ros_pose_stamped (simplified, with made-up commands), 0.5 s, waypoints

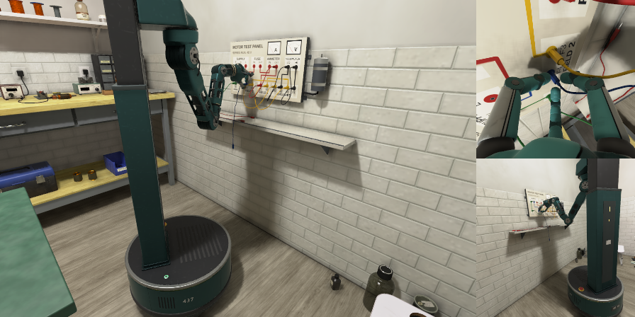R 470 372 1014, 57 63 -52, -71 8 -70, 20, tips 0 -19 152, 16 9 152, -16 10 152. Base. Camera -40 -1054 1133, 30 88 -37, 95 -32 1
pose: {position: {x: 0.4697, y: 0.3722, z: 1.0140}, orientation: {x: -0.679, y: 0.547, z: -0.029, w: 0.489}}
gripper: {position: 0.0205}
thumb: {thumb_x: 0.0000, thumb_y: -0.0185, thumb_z: 0.1523}
index: {index_x: 0.0156, index_y: 0.0090, index_z: 0.1523}
middle: {middle_x: -0.0165, middle_y: 0.0095, middle_z: 0.1520}
base: {forward: 0.0000, left: 0.0000, turn_left: 0.000}

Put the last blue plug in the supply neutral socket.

pose: {position: {x: 0.4249, y: 0.3439, z: 1.0543}, orientation: {x: -0.570, y: 0.656, z: -0.006, w: 0.495}}
gripper: {position: 0.0268}
thumb: {thumb_x: 0.0000, thumb_y: -0.0218, thumb_z: 0.1525}
index: {index_x: 0.0191, index_y: 0.0113, index_z: 0.1524}
middle: {middle_x: -0.0191, middle_y: 0.0111, middle_z: 0.1522}
base: {forward: -0.0002, left: 0.0000, turn_left: 0.000}
